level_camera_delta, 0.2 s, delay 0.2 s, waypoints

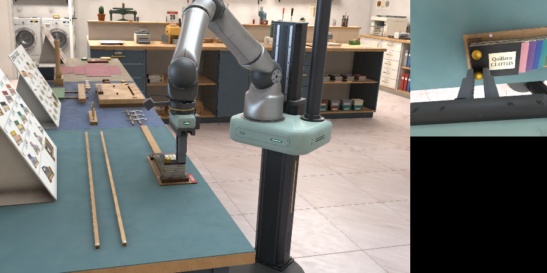R -50 401 1184, 0 100 0, -26 0 97, 14. Camera 471, 1 28 96, 100 -4 0

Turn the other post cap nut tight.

R500500500500555500496
